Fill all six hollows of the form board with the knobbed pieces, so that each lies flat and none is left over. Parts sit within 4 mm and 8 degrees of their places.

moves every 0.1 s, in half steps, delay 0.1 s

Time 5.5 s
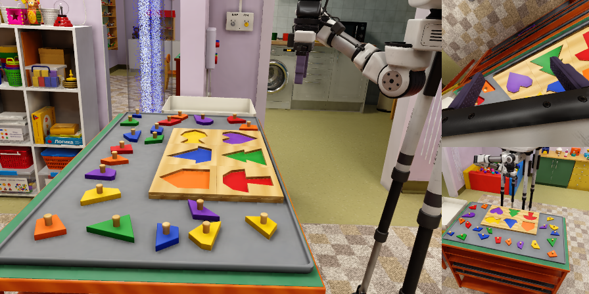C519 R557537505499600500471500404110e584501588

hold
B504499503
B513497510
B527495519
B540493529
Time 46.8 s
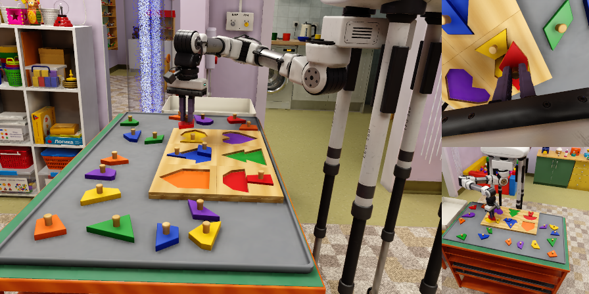C519 R479574517499600501403499523013e520527596

R542500401500462500500
R544500403499462499500
R545500401499460499500
R544500400500460500500
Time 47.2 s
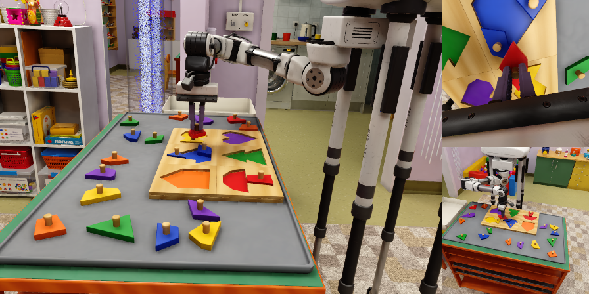C519 R488574496499600501400500495013e509525583

R544500400500462500500
R545502398497462500500
R544502397497462500500
R545502396500462500500e459504396
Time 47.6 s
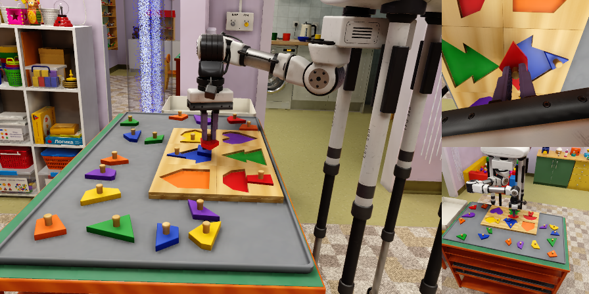C519 R497574475499600500405499468013e499524564

R545502396500462500500
R545504396500464500500
R545506398499466499500
R544512403499468499500
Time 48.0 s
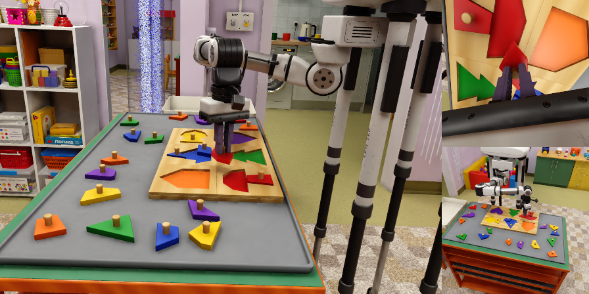C519 R506575453499600501417500444013e492525541

R537518414499472501500
R525522442499482501500
R514524471499490501500
R505518490499496499500
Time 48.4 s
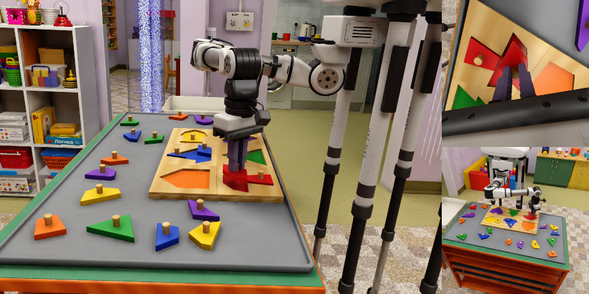C519 R512579439499600500426499432013e492526527

hold
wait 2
R500500500
R499502499
R499504499
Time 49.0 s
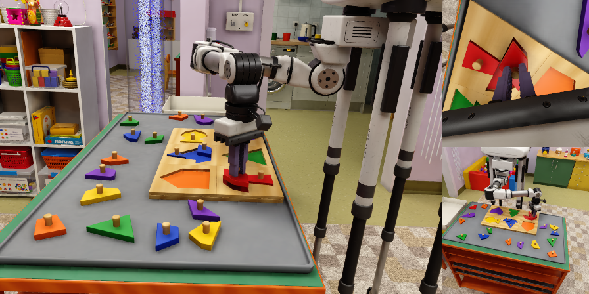C519 R512580439500600500427500432013e492527527

R500506500
R501510501
R501512501
R500510500
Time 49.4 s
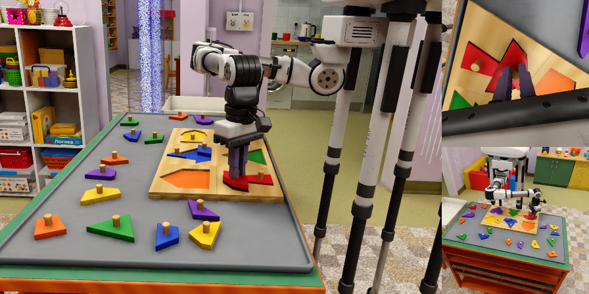C519 R512582439499600500427500432013e491528527

R500510500
R500510497
R502510496500498500500
R500506497
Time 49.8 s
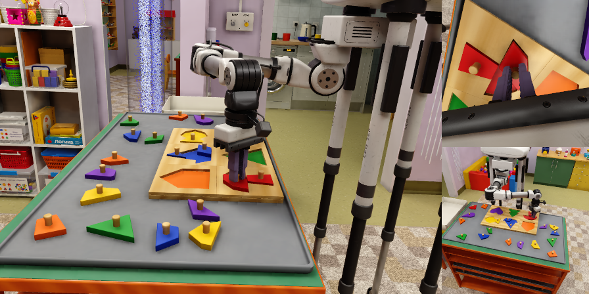C519 R512584439500600500427500432013e491529527

hold
hold
R499500499500500500515
hold
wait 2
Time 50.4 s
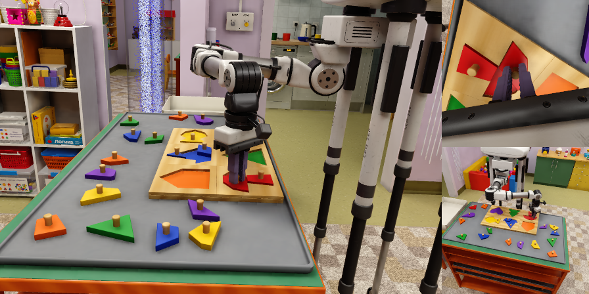C519 R512585438500600500427500431019e491529526

hold
hold
R500488500500498500500
R499464499500496500500
R494446484500490500500
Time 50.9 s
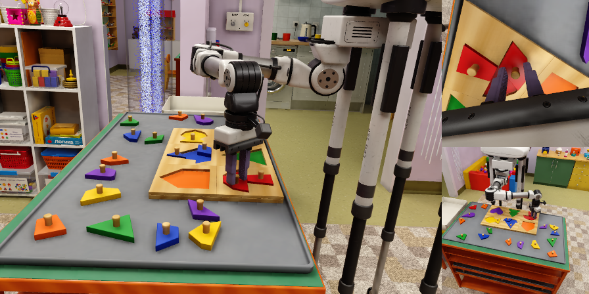C519 R512583438500600500428500431028e492528526

R486444461500484500500
R474458437500476500500
R466476419500472500500
R461492408500470500500
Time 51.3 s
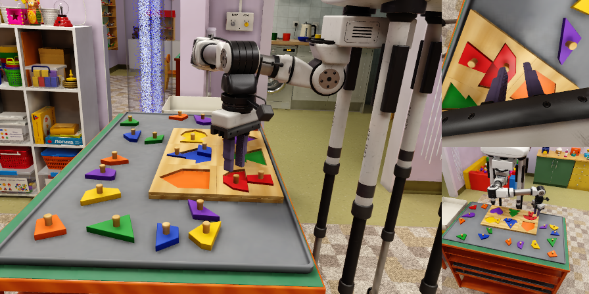C519 R508573429500600500438500422028e493524515

R461500405499468501500
R461506405499468501500
R460510406499468501500
R461518411499470501500
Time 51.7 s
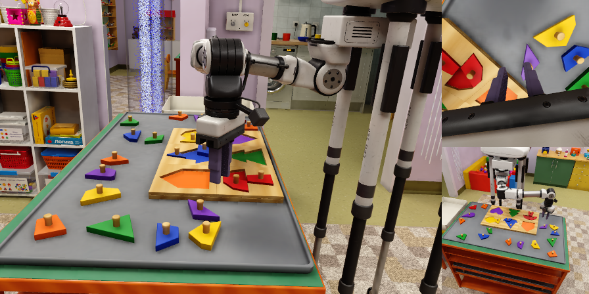C519 R500572409500600500457500410028e498525497

R466524419499474501500
R474526437500480503500
R483524458500488503500
R491516478499494501500
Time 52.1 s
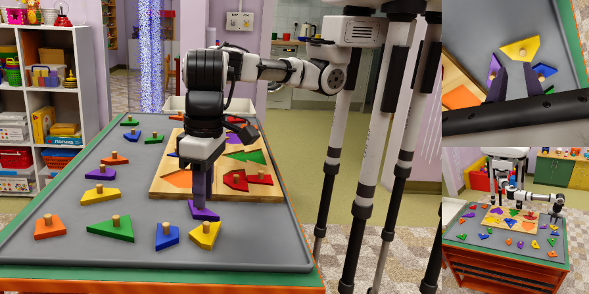C519 R494577394500600500473501404028e505528483

hold
hold
hold
R514518495
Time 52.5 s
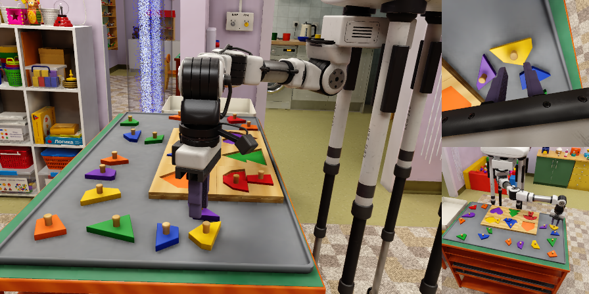C519 R493578393500600500474500403028e506528482

R527534491
R523544492
R509538498
R501524499
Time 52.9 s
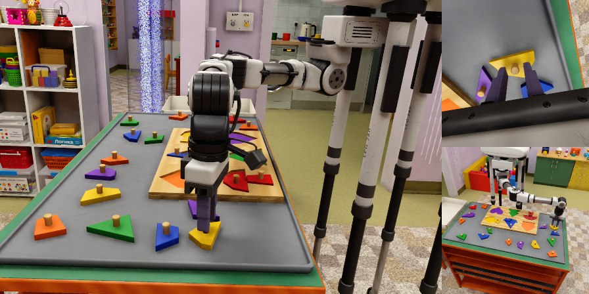C519 R497586391500600500474500403028e506532481

hold
hold
R500500500500500500472
hold
hold
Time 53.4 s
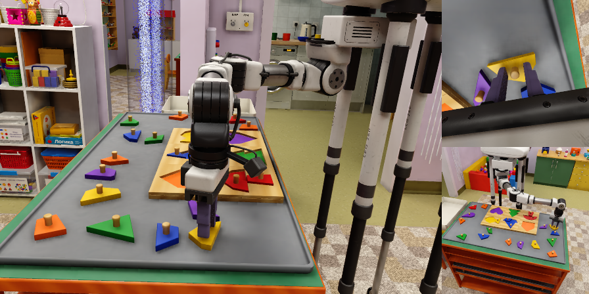C519 R497587391500600500474500403026e506533481

hold
hold
hold
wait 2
R500474508500504500500
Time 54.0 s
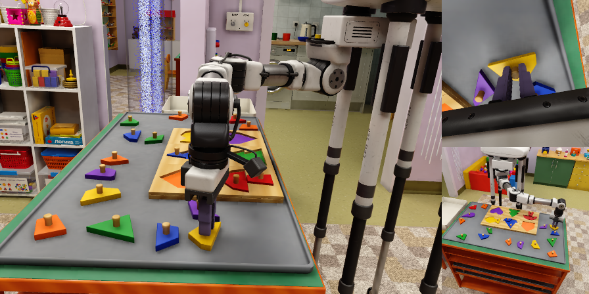C519 R497587391500600500474500403012e506533481

R498450521500510500500
R494444552500518500500
R491456582501526499500
R487470604501530499500e454490600
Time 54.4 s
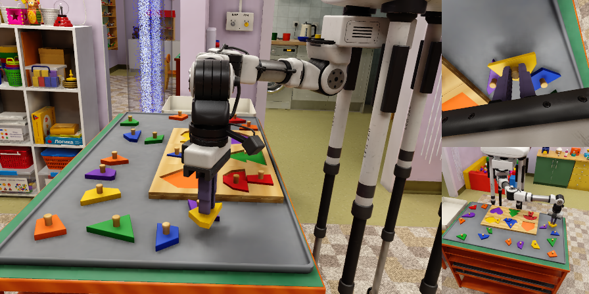C519 R496577401499600500463500407012e501527491

R488480611501534499500
R488488614500536500500
R488490614501536499500
R488494614501536499500
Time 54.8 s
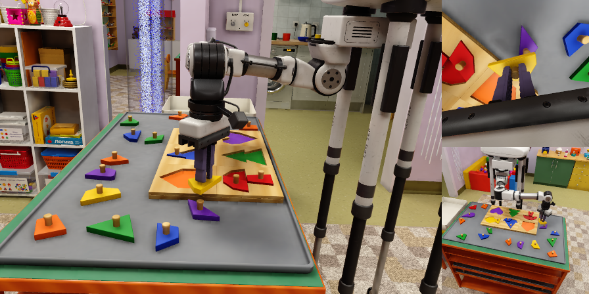C519 R493574424499600500441499419012e493526515

R488496614501538499500
R487496616501538499500
R487496616501538499500
R488498614500538500500
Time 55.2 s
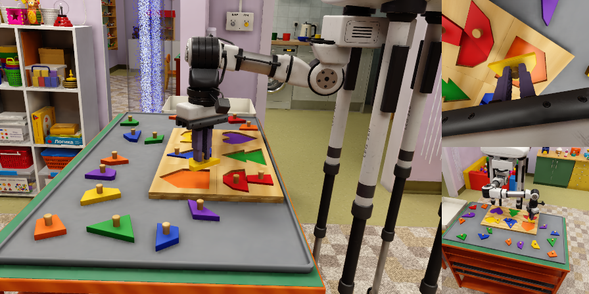C519 R491573448499600500422499438012e492525538

R488500614500540500500
R488500614501540499500e524506611
R488500614501538499500e531508607
R487500613501538499500
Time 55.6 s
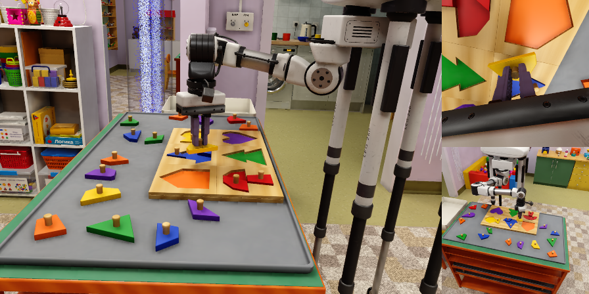C519 R489573472499600500407499462012e497525562

R487500613500538500500
R488500614500538500500
R488502614501536499500
R487504613501536499500
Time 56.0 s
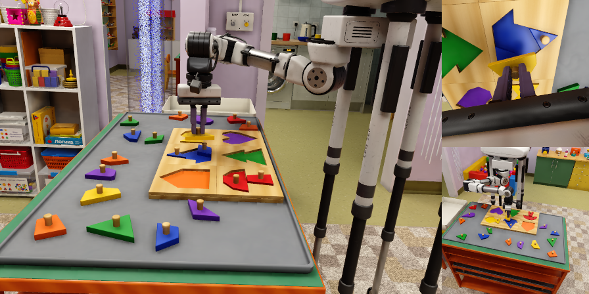C519 R487574496499600500401499489012e509526583

R488506611501536499500
R490506613501534501500e575514581
R488508611501532501500
R487516604500530500500
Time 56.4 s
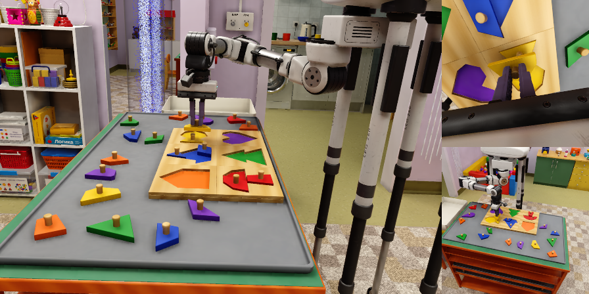C519 R485575517499600501401499511012e521527597

R489524592501526499500
R492530559501516499500
R498530527
R498520507
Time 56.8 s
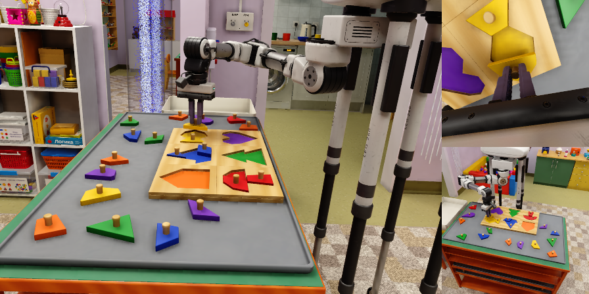C519 R483581534500600501404500526012e534532607

hold
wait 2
R501502499
R500504500
R500506500
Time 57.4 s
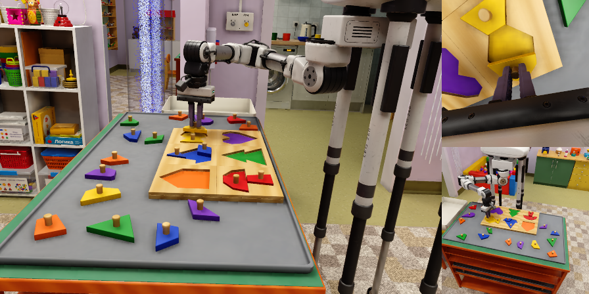C519 R483582534500600501403500526012e534532607

R500508500
R500510500
R500510500
R500510503
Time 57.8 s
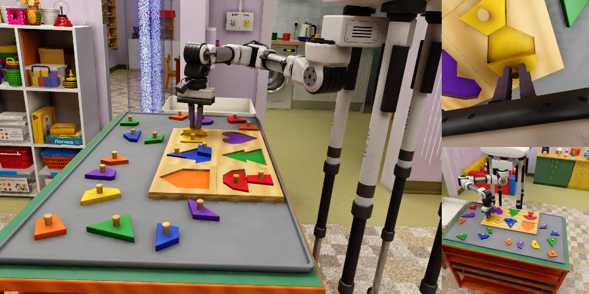C519 R483584534500600501403500526012e534533608

R501508504
R500506503
hold
hold
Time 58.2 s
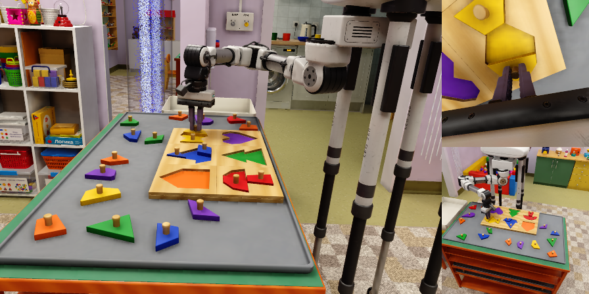C519 R483585535500600501403500526012e535534608

R500500500500500500515
hold
hold
hold
hold
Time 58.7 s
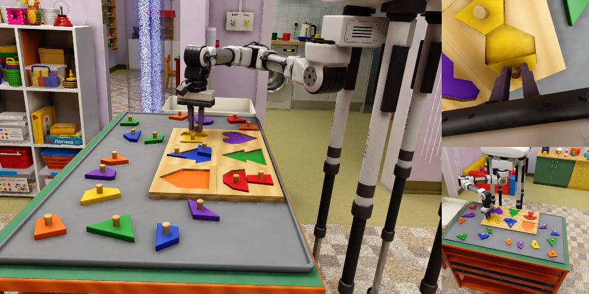C519 R483585535500600501403499526026e535534608

hold
R498488504
R497466508500502500500
R490454531
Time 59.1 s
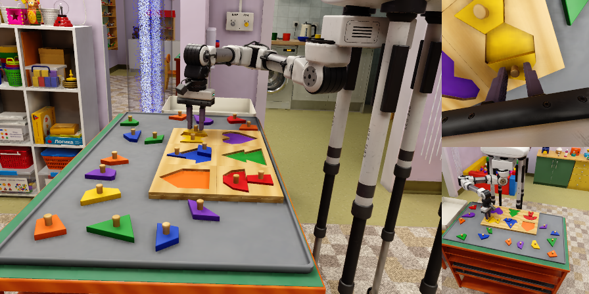C519 R483582535500600501404500527027e535532608

R480462564500504500500
R474476592500506500500
R469488602500506500500e547508525
R469494605500506500500
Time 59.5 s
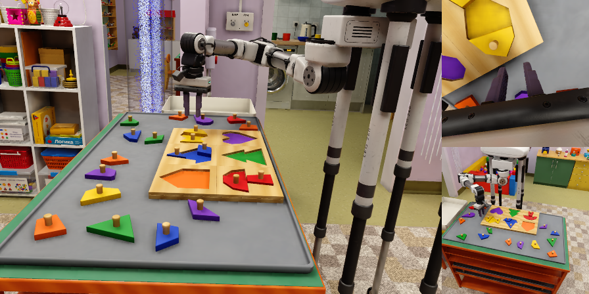C519 R478576552500600501405500530027e544531613

R467500606500506500500
R469502608501506501500
R469504608501508501500
R469506602
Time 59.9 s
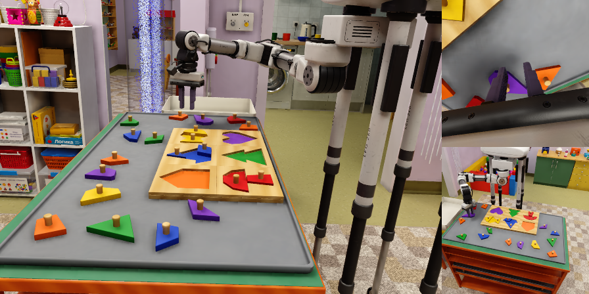C519 R472576575500600500406500535027e551532616

R471508595500506500500
R476510580
R484510556
R490508531
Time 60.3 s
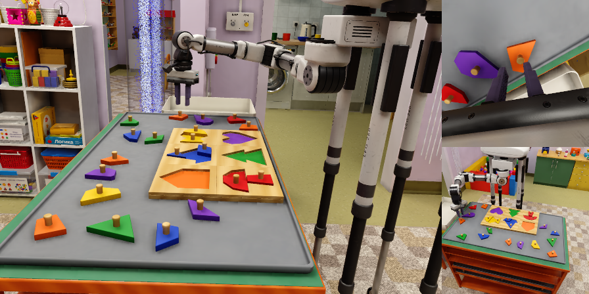C519 R467578591500600500407500537027e553533616

hold
hold
hold
hold
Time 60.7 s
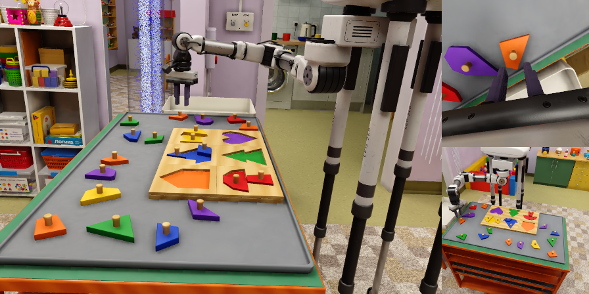C519 R467578593500600500407500537027e553533616

R495516486
R491534473
R491544476
R496540490
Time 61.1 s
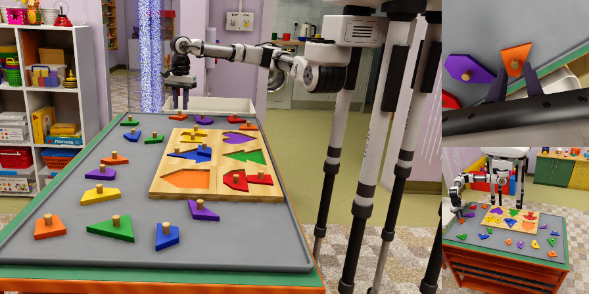C519 R466584589500600500407500537027e551536616

R499524499
hold
hold
R500500500500502500472
hold
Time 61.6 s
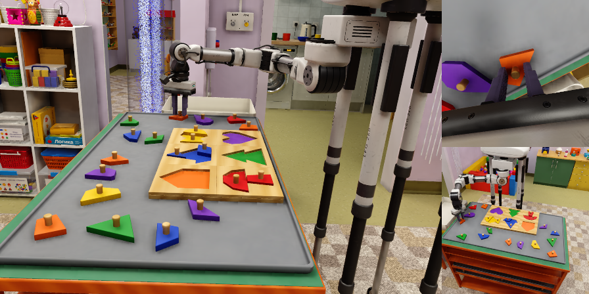C519 R465587589500600500407500537027e551537616

hold
hold
hold
hold
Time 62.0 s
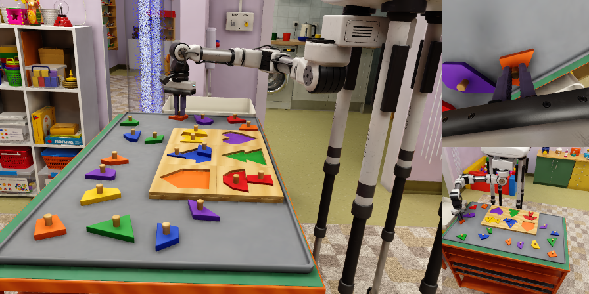C519 R465587589500600500407500538013e551537616

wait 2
R502476490500494500500
R502454476500488500500
R505450444500480500500e482478492
R508462411500474500500e474488489
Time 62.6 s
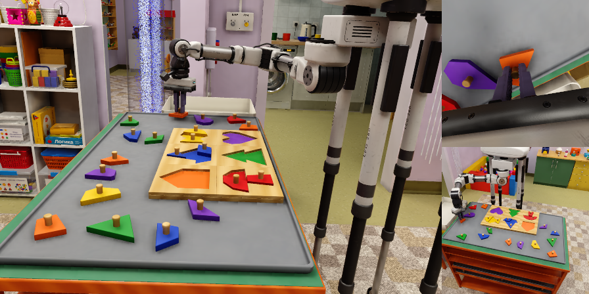C519 R466581586500600500405500532013e550534615

R510476393501468499500e460492483
R510484387500466500500
R510492387500464500500
R510494387500464500500
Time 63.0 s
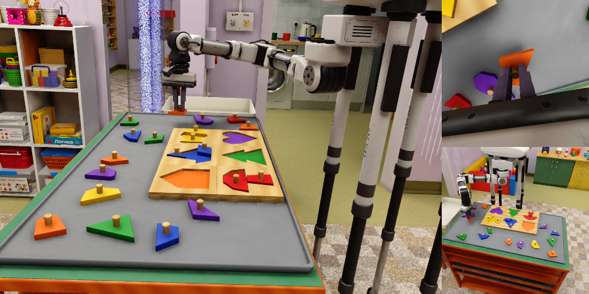C519 R467577563500600501400499510013e541532611

R510494387499462499500
R512494386499462499500
R512496386500462500500
R509498386499462501500
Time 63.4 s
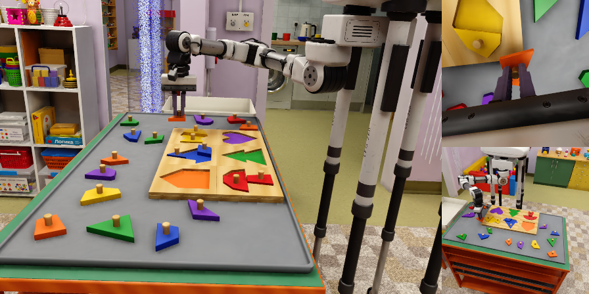C519 R469575539500600501402500482013e528530603

R509500386497460500500
R510498387499460499500
R512498386500460500500
R512500386500460500500e436502425
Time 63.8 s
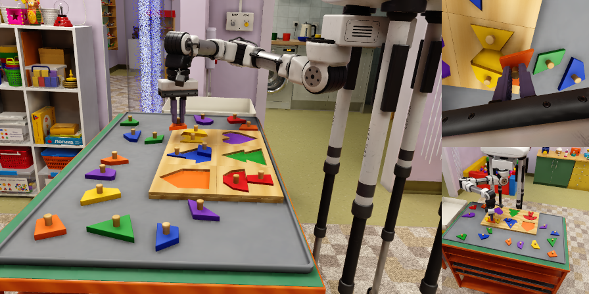C519 R471575515500600501411500455013e514529590

R510500387500462500500e440502420
R510500387500462500500e444500416
R510500387499462501500
R510502387499462501500
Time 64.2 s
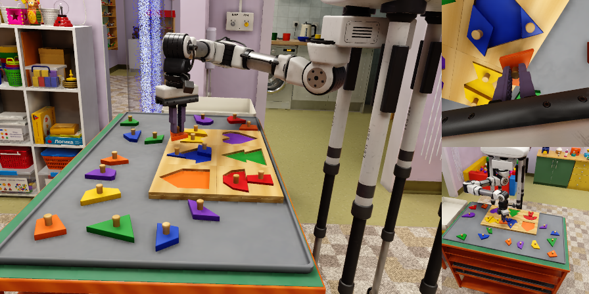C519 R473575491500600501427500432013e502529572

R510504387500462500500
R510504387500464500500
R512504386499466499500
R510506387497466500500
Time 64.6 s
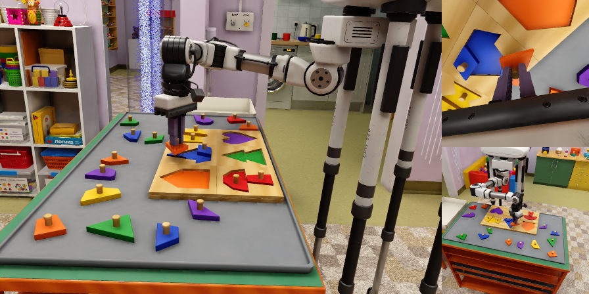C519 R475576467499600501448501415013e494528551

R510512393499468501500
R508518403499474501500
R506522432500482500500
R504526466500490500500
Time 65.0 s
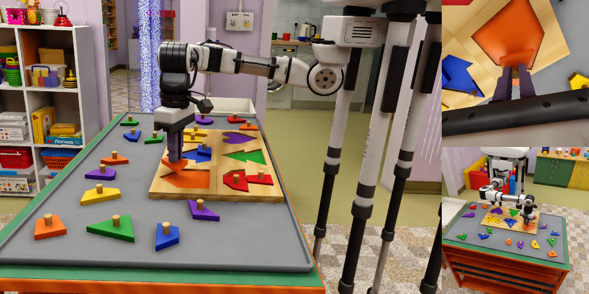C519 R476578447500600500465500406013e491529536

R502518490
hold
hold
R500500500
R499502501
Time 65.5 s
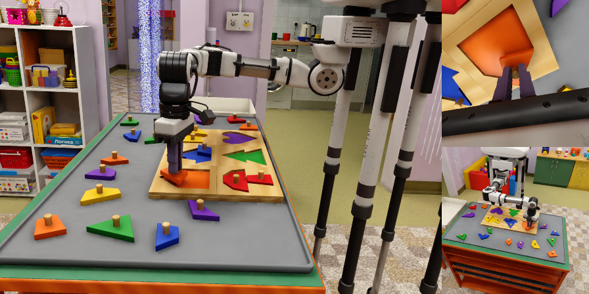C519 R477581443500600500470500405013e491531532

R499506501
R500508500
R500510500
R500510500
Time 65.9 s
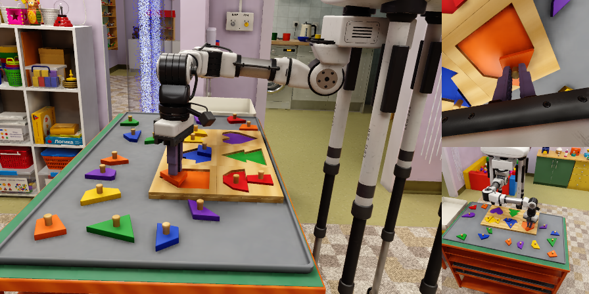C519 R477583443500600500469500405013e491532532

R497510500
R496510498
hold
hold
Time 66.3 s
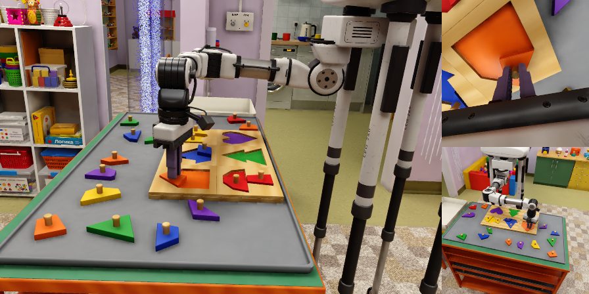C519 R476585443500600501469500405013e491532532

R500502500499500501515
hold
hold
hold
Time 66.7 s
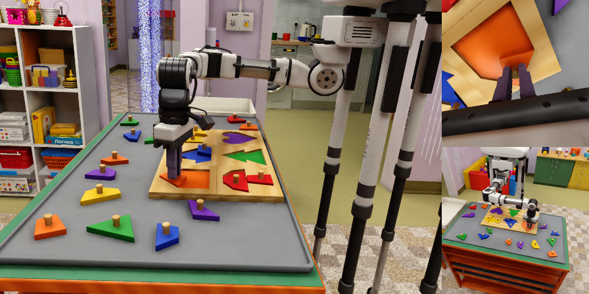C519 R476585443499600500469500405019e491532532

hold
hold
R500494500500502500500
R497474506500506500500
R491452517500510500500
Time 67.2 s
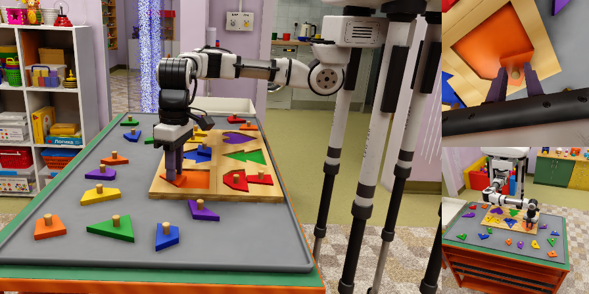C519 R476585443499600500469500405028e491532532

R477450546500522500500
R463462575500532500500e505488561
R454480594501538499500
R451488600501542499500
